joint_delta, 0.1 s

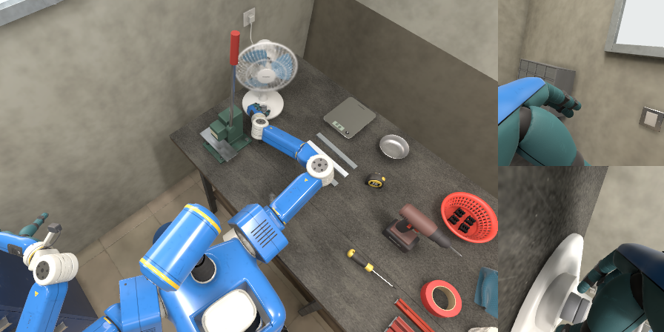R joints 27 103 -33 105 31 -46 10, 584 -612 1030, 28 -86 -44, 95 31 -1, 30, tips 15 16 124, 15 78 125, 6 43 70. L joints 81 124 -23 133 75 -82 122, 413 351 1365, 89 -13 -44, -30 -89 -34, 96, tips 15 12 123, 21 -106 124, 4 -106 125. Torso joints 527. Base. Camera -177 -12 2161, 41 -28 -87, -56 -83 0

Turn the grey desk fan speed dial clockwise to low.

R500500500500500501500499t500501500i500499500m500500504 L500501500500500500500500 B500500500
